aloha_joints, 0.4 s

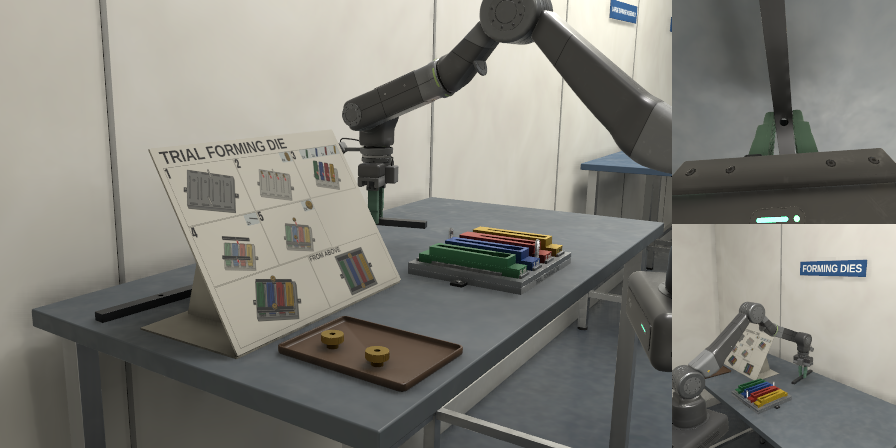R joints 21 59 52 0 68 -13, 660 -295 62, 0 0 -100, -13 -99 0, 20. Torso joints 483. Base. Camera 390 1155 358, 24 -95 -21, -97 -24 0
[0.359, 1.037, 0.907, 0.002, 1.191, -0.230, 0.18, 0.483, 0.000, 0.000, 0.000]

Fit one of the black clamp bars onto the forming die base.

[0.333, 0.846, 1.193, -0.001, 1.103, -0.699, 0.00, 0.483, 0.000, 0.000, 0.000]
